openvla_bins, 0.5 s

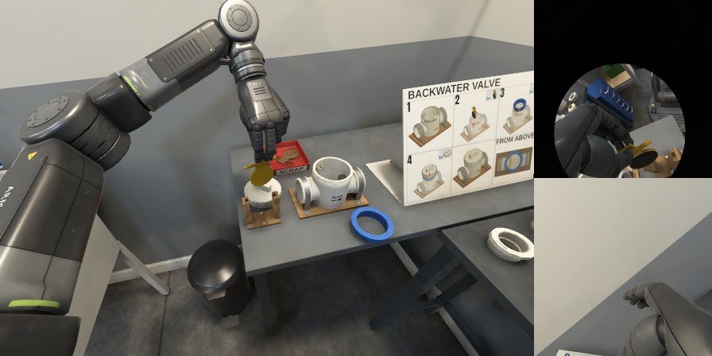R 560 -36 120, 31 -48 82, 95 18 -25, 96, tips 15 -12 123, 21 106 124, 4 106 125, -13 107 122, -28 104 102. L -14 -49 429, 5 74 67, -41 -60 69, 0, tips 15 -39 124, 23 -54 125, 6 -54 125, -10 -43 56, -22 -42 51. Base. Head 18 33. Camera 465, -5 -74 -67

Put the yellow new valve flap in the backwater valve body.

128 128 128 128 128 128 255 128 128 128 128 128 128 128 128 128 128 128 128 128 128 128 156 108 125 125 75 81 0 128 128 128 128 128 128 128 128 128 128 128 128 128 128 128 128 128 128 128 128
